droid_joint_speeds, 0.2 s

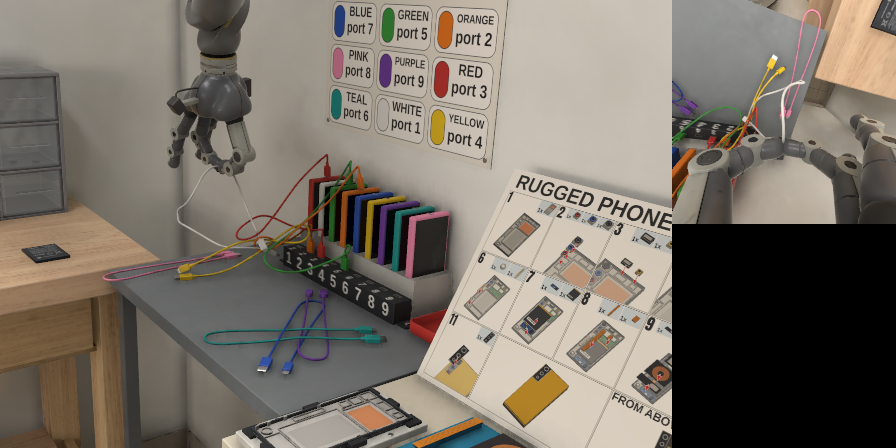R joints 40 74 69 93 123 -69 165, 696 67 178, 15 12 -98, 14 98 14, 0, tips 0 -12 157, 30 95 176, 0 6 160, -30 94 176. Torso joints 918. Base. Camera -263 -810 473, 80 53 -29, 56 -83 4

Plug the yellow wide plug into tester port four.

[-0.02, -0.09, 0.03, 0.01, 0.10, -0.04, 0.01, 1.00, 0.000, 0.000, 0.000, 0.000, 0.000, 0.000, 0.000, 0.000, 0.000, 0.000, 0.000, 0.000, 0.001, 0.000, 0.000, 0.00]
